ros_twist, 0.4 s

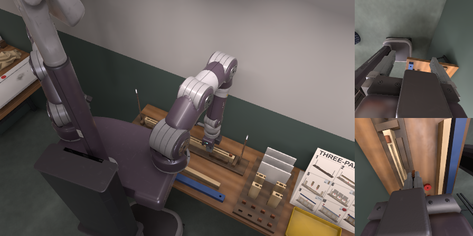R 336 -271 123, -1 -1 -100, -99 17 1, 7. L 271 374 203, -1 -1 -100, 99 -17 -1, 94. Base. Camera -400 -393 1276, 58 22 -78, 34 -94 -2

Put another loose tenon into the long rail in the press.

right_twist: {linear: {x: 0.106, y: 0.115, z: -0.041}, angular: {x: 0.00, y: 0.00, z: 0.00}}
right_gripper: {position: 0.000}
left_twist: {linear: {x: 0.000, y: 0.001, z: 0.000}, angular: {x: 0.00, y: 0.00, z: 0.00}}
left_gripper: {position: 0.094}
cmd_vel: {linear: {x: 0.000, y: 0.000}, angular: {z: 0.000}}
